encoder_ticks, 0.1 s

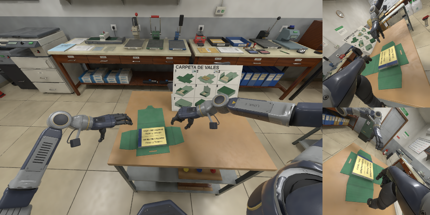R joints 60 95 -115 94 -29 35 102, 478 -164 74, 9 23 -97, 34 91 24, 41, tips 15 9 124, 15 85 125, 6 44 74, -10 40 66, -21 39 60. L joints 61 49 -67 94 87 -77 -51, 475 160 77, 8 -23 -97, -33 91 -24, 96, tips 15 36 107, 21 -130 107, 4 -130 109, -13 -131 105, -31 -125 83. Torso joints 500. Base. Camera 114 -12 585, 70 -10 -70, -14 -99 0
2733,3131,744,3113,1716,2447,3209,41,15,9,124,15,85,125,6,44,74,-10,40,66,-21,39,60,2738,2600,1286,3120,3038,1171,1470,96,15,36,107,21,-130,107,4,-130,109,-13,-131,105,-31,-125,83,500,0,0,2048

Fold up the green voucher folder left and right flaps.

2733,3131,744,3114,1716,2446,3210,41,16,8,125,15,85,125,6,44,74,-10,40,66,-21,39,60,2739,2600,1286,3121,3037,1171,1470,96,15,36,107,21,-130,106,4,-130,109,-12,-131,105,-31,-125,83,500,1,3,2029
